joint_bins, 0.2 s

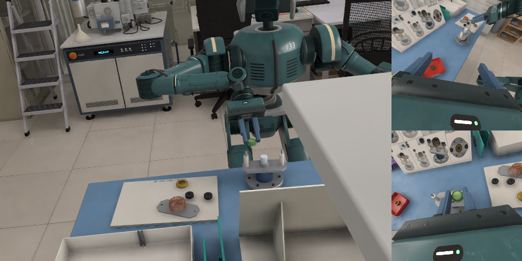R joints 94 50 -87 127 -137 81 79, 516 -159 143, 81 3 -59, 3 -100 -1, 26. L joints 41 47 -5 110 -78 85 -29, 463 206 205, 32 -83 -46, -94 -34 -4, 110. Torso joints 314. Camera 1476 -317 719, -88 0 -48, 6 99 -10

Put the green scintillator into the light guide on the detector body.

127 119 128 128 126 129 131 51 128 128 128 128 128 128 128 255 128
